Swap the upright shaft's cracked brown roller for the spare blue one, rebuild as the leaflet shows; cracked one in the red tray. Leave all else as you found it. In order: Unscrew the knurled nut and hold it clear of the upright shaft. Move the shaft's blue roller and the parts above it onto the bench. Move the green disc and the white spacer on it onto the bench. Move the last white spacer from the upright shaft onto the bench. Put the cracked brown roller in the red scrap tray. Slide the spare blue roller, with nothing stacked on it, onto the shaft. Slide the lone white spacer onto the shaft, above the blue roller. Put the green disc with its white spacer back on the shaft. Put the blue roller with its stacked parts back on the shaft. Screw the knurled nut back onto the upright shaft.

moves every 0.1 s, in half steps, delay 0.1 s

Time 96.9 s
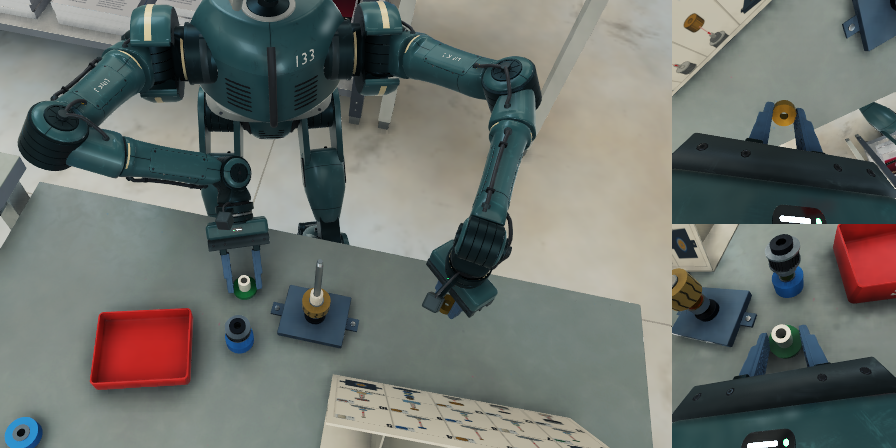C557 R475761374516565426402500479042e405685398 L564736357500600500445500583029e585678428

hold
R500500500
R500502500
R500504500
R500508500
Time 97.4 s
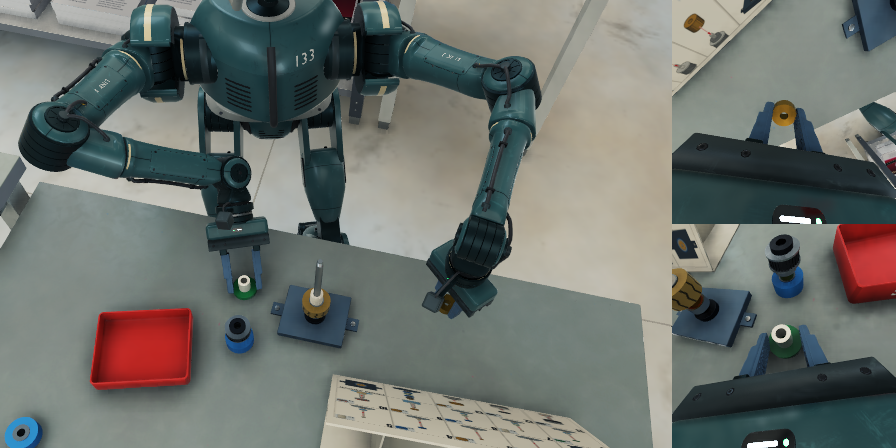C557 R475761373516564425402500479042e405685398 L564736357500600500445500583029e585678428

R500510500
R500500500
hold
hold
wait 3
R500500500500500500522
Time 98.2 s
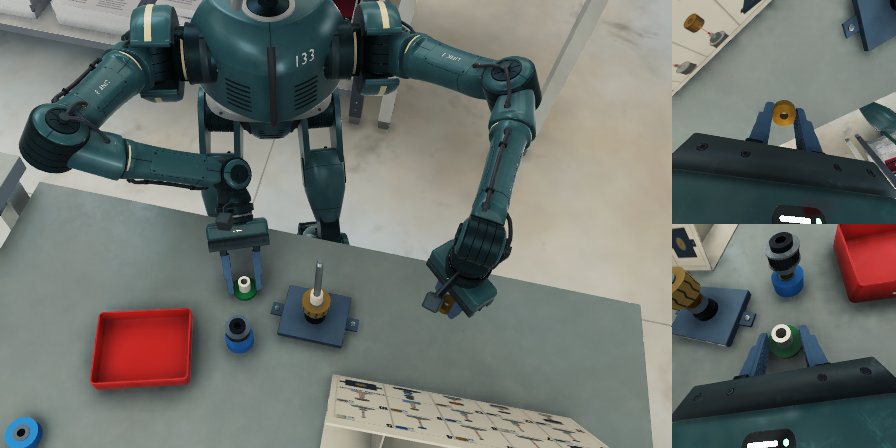C557 R475762373516564425402500479042e405686398 L564736357500600500445500583029e585678428

hold
hold
hold
hold
hold
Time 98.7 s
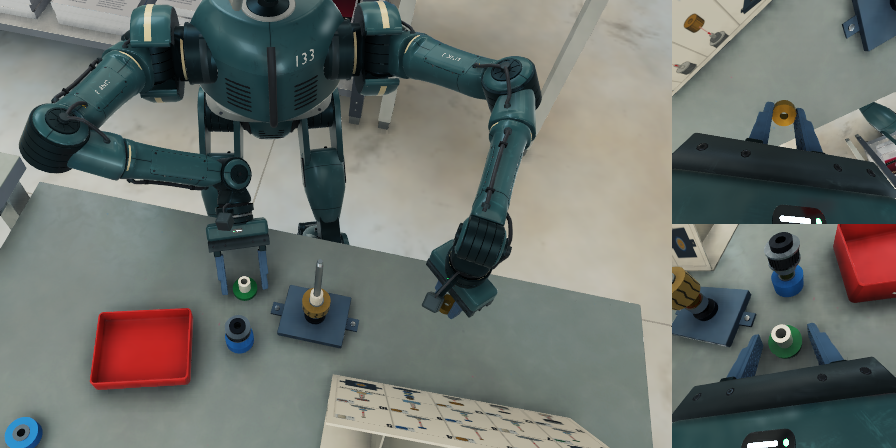C557 R475762373516564425402500479064e405686398 L564736357500600500445500583029e585678428

hold
R500488500
R500474500
R502448502
R506426502e487450524
R526428507e512448518
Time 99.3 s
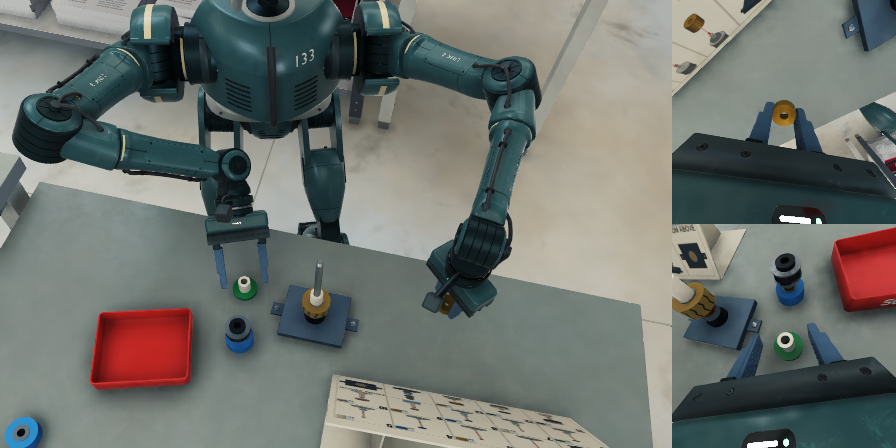C557 R476753374516564425402500479064e403682400 L564736357500600500445500583029e585678428

R552444511e540462503
R574466514e572478492
R588486510e590492486
R590496490e586504486
R585500464502500498500e570512490
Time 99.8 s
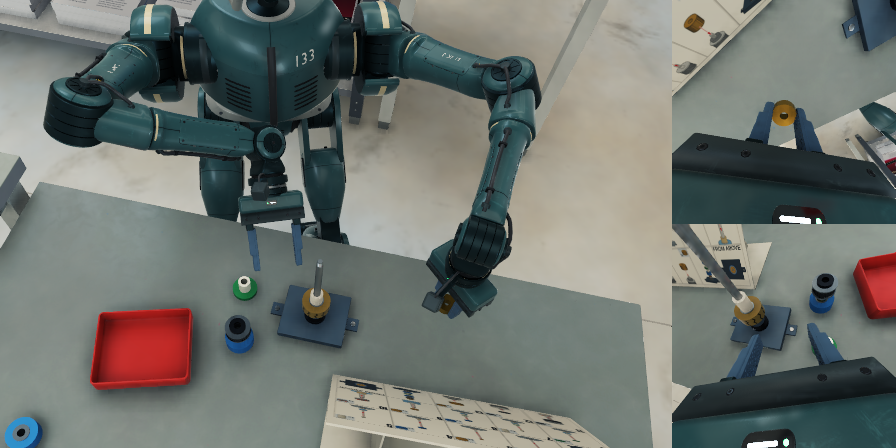C557 R494743376515564425402499480064e417674401 L564736357500600500445500583029e585678428

R567500444
R552500435
R531498443
R513500458
R503500476
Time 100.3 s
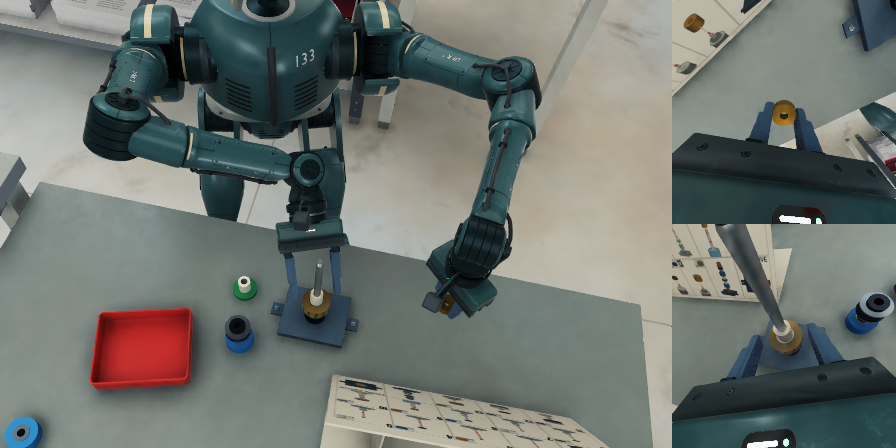C557 R509742362515565425402500480064e430678399 L564736357500600500445500583029e585678428

hold
hold
hold
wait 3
R500500500500500500460
R500500500500500500460
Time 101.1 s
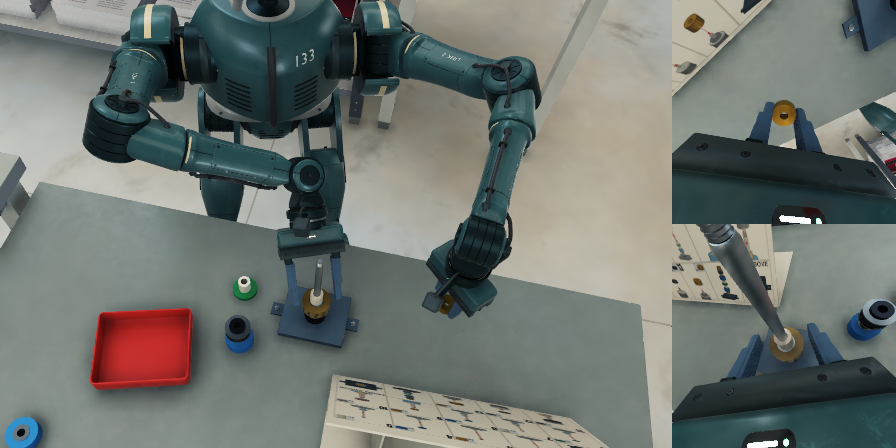C557 R509743360516564425402501480064e430679398 L564736357500600500445500583029e585678428

R500500500500500500460
R500500500500500500463
hold
hold
hold
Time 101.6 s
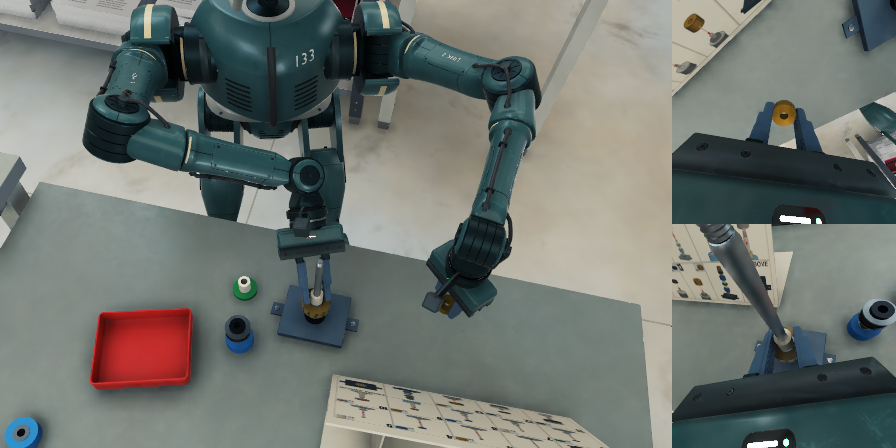C557 R509743360516564425402501480021e430679398 L564736357500600500445500583029e585678428

R500500500500500500493
R500490500
R500476500
R500450500e494470512
R500420500e490456520
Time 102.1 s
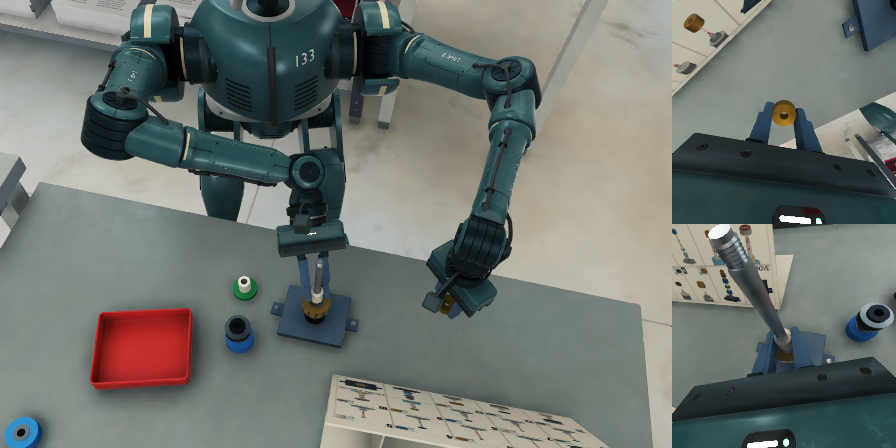C557 R509739360516565425402500479020e430678399 L564736357500600500445500583029e585678428

R498402502e485454524
R498396502e485458524
R498398502e487460524
R498402502
R496426508
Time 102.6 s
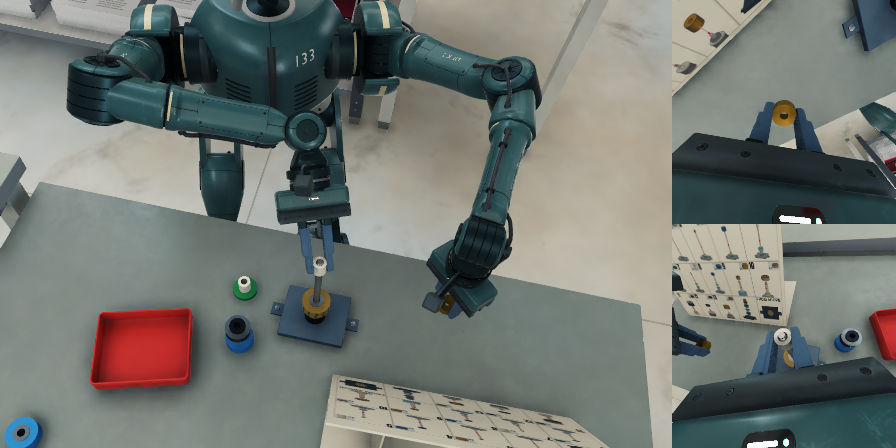C557 R509712360516564425402500480020e426666405 L564736357500600500445500583029e585678428

R492462516
R491508528
R487548542
R481574554
R479584560e498510494
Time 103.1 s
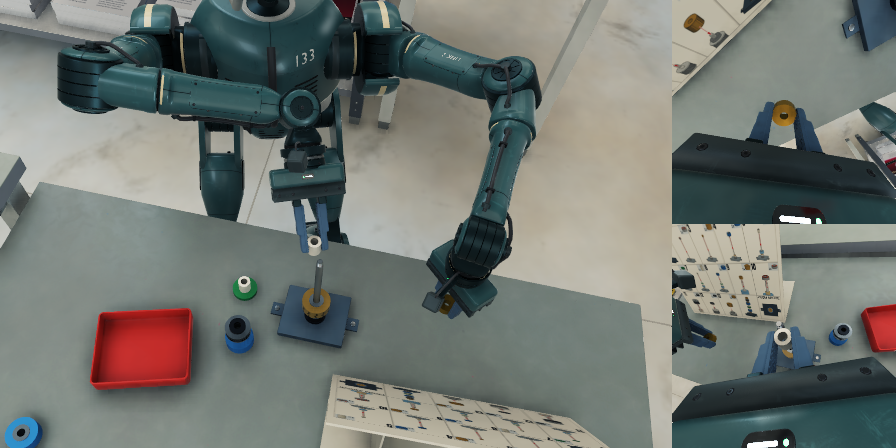C557 R506712368516564425402500480020e423663407 L564736357500600500445500583029e585678428

R481590558
R483594554
R483598546
R485600540e536536481
R489600536
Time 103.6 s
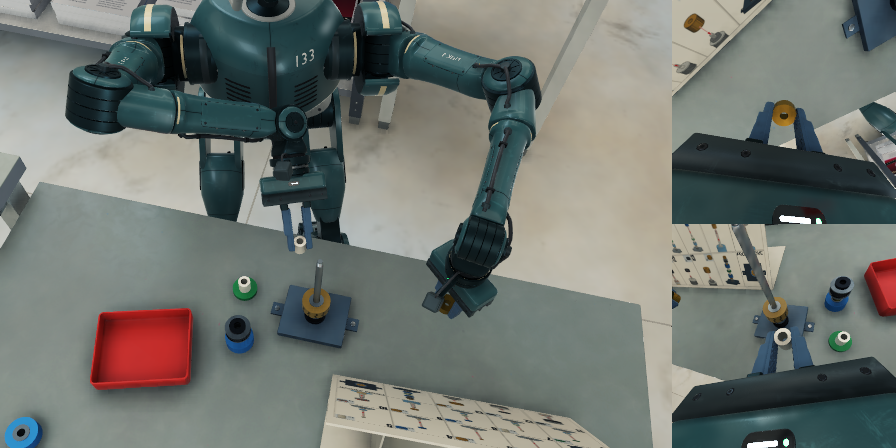C557 R500738382516564425402500480020e426669403 L564736357500600500445500583029e585678428

R489600530
R491586522
R496558510e528536491
R500532504e520514498
R500514502e510506500
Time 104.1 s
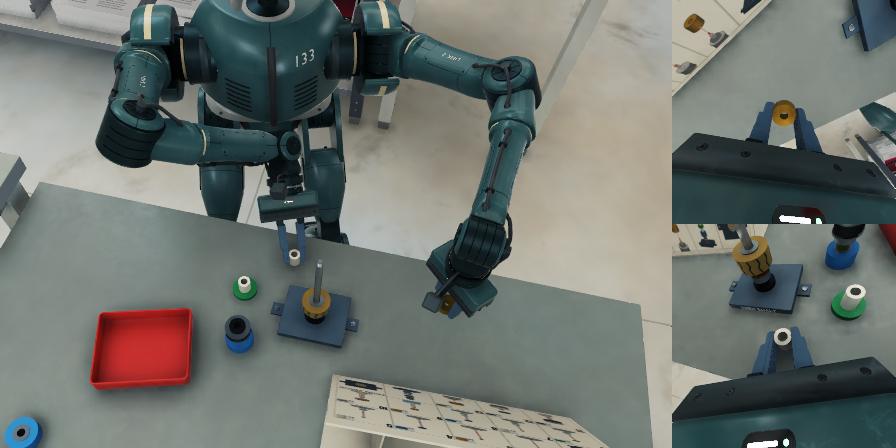C557 R498759388515565425402500480020e435681398 L564736357500600500445500583029e585678428

R500502500500500500500e502502500
Re500502500
hold
R500502500
R500506500
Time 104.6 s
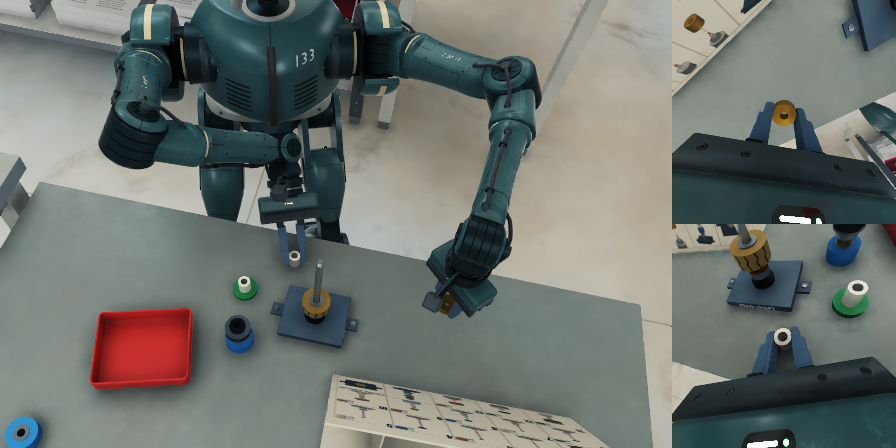C557 R498760388515564425402500480020e436681398 L564736357500600500445500583029e585678428

R500508500
R500510500
R500510500
R500500500
hold
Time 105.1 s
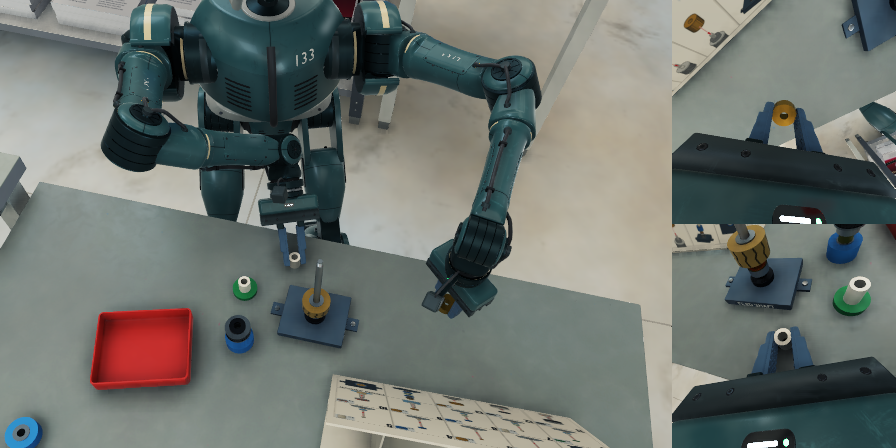C557 R498761388516564425402500480020e437683397 L564736357500600500445500583029e585678428

hold
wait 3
R500500500500500500540
R500500500500500500540
R500500500500500500540
R500500500500500500537
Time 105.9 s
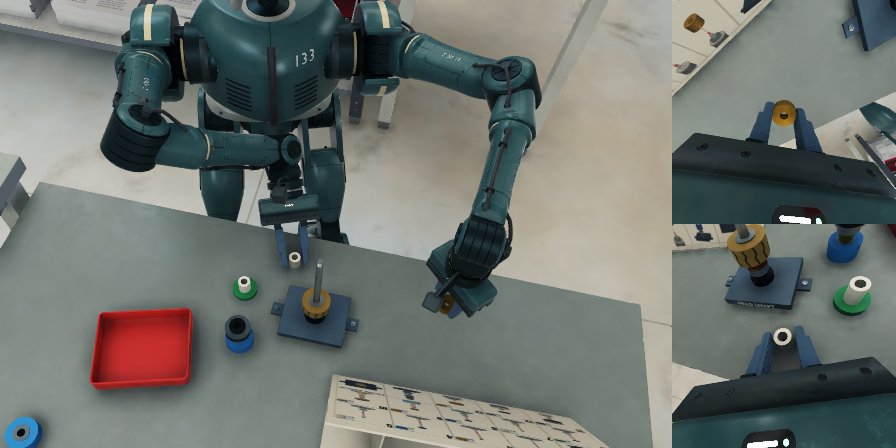C557 R498761388516565425402500480035e436683397 L564736357500600500445500583029e585678428

hold
hold
hold
hold
R500498500
R500486500
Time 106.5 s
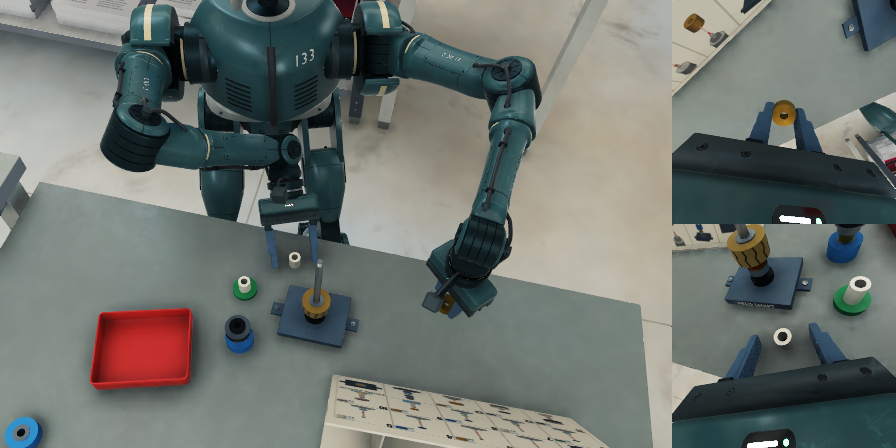C557 R498761388516565425402500480067e436683397 L564736357500600500445500583029e585678428

R500472498
R506462480
R517458460
R527462437e488482506
R532472421e496490504
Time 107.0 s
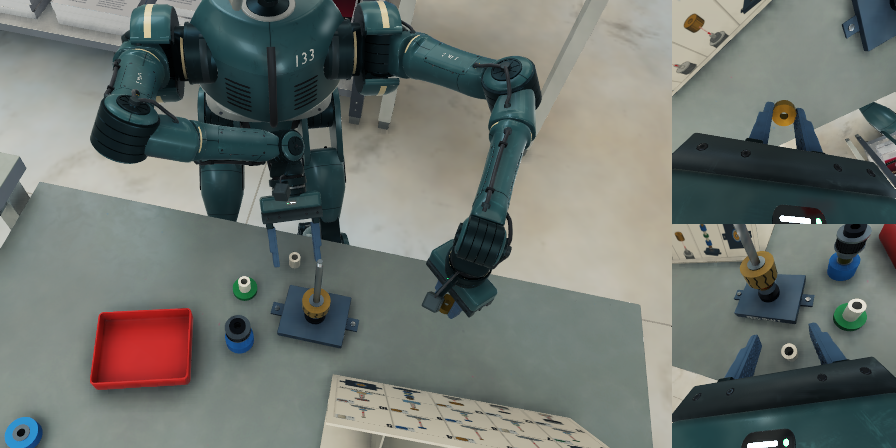C557 R500754384516564425402500480067e433678398 L564736357500600500445500583029e585678428

R532478415
R528482417
R520490434
R511498458
R504500480
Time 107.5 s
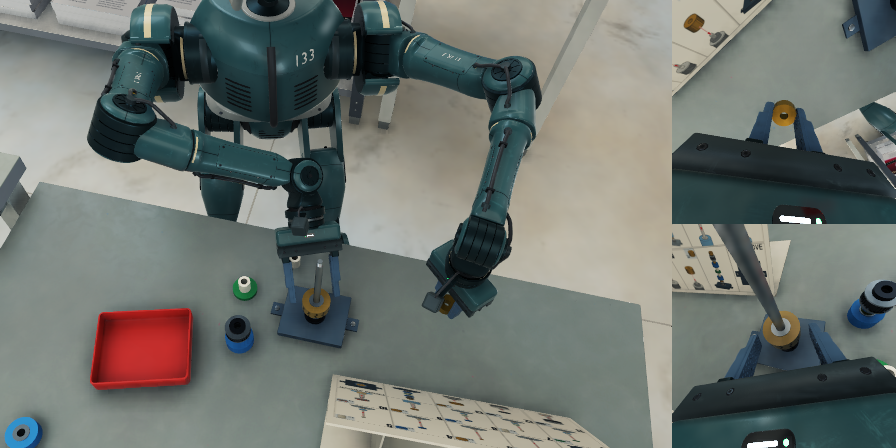C557 R508748362515565425402500480067e432679398 L564736357500600500445500583029e585678428

hold
hold
hold
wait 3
R500500500500500502473
hold
